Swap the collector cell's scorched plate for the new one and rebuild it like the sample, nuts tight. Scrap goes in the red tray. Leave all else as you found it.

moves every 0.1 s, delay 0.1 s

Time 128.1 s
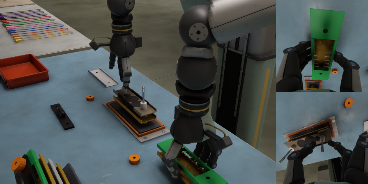C527 R485596468500600500475500597032t500474645i523600631m500524646r477603629e463480526 L524613384500600500413500451046t500533644i523470646m500470646r477469647e589508376

Le498500500
hold
hold
hold
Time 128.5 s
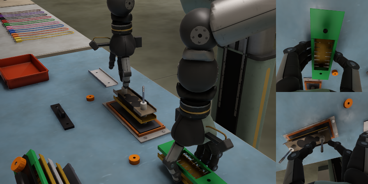C527 R485596468500600500475500597032t500474645i523600631m500524646r477603629e462480526 L524614384500600500413500451046t500533644i523470646m500470646r477469647e590508376

hold
L500498502
R500499502 L500497502
hold
R500500502
hold
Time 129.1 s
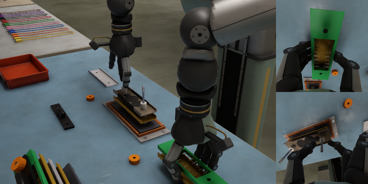C527 R485596469500600500475500597032t500474645i523600631m500524646r477603629e462480526 L524613384500600500413500451046t500533644i523470646m500470646r477469647e590508376

hold
R501508502t500503500i500502498m500497500
R501516503500499501500t500504500m500495500
R500515502t500504500
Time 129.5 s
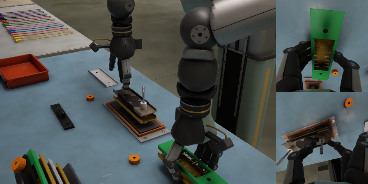C527 R485599469500600500475500597029t500475645i523600632m500523646r477603629e462481526 L524613384499600500413500451046t500533644i523470646m500470646r477469647e590508376

R500509501500500500500t500504500i500503497m500495500
Rt500504500m500495500
Rt500504500m500495500
Rt500504500m500495500
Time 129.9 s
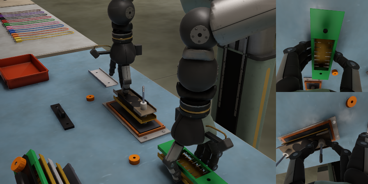C527 R485603469500600500475500597019t500480645i523599632m500517646r477603629e462484524 L524613384500600500413500451046t500533644i523470646m500470646r477469647e590508376

Rt500504500m500495500
Rt500504500m500495500
Rt500502499i500503497m500496498
Rt500505498i500501499m500491496r500497502
R500498502t500507497i500497502m500487494r500493506
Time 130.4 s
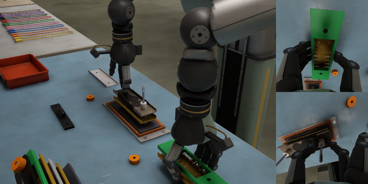C527 R485602469500600500475500597013t500483645i523599632m500514647r477603629e462484524 L524613384500600500413500451046t500533644i523470646m500470646r477469647e590508376

R500489502i500495504m500488495
R501478502t500508497i500495504m500488495r500494505
R501470502i500497502r500494505
R501466502i500498502r500493505
